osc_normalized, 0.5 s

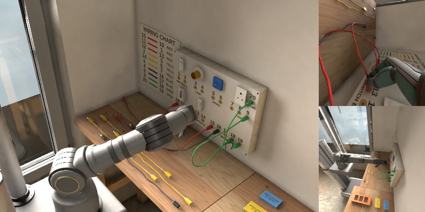R 639 123 129, 70 1 -71, -2 100 0, 0, tips 13 32 105, 14 45 106, 5 37 59. Base. Camera -183 -690 993, 52 64 -57, 77 -63 0

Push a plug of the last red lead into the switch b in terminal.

[0.085, -0.004, 0.007, 0.000, 0.000, 0.000, 1.00, 0.004, 0.027, -0.008, 0.005, -0.029, -0.014, 0.000, 0.001, -0.027, -0.002, 0.000, 0.000]
